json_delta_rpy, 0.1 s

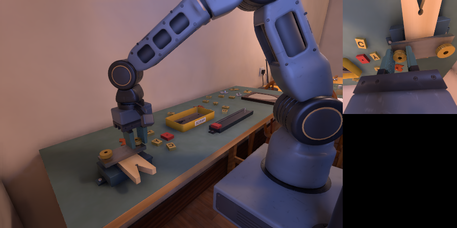R 382 286 72, -1 -1 -100, -2 100 -1, 29. Base. Camera -29 500 316, 71 -61 -35, -66 -75 -5

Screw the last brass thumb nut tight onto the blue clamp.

{"arm": {"rotation": {"roll": 0.0, "pitch": -0.2, "yaw": -6.1}, "grip": 0.17}}
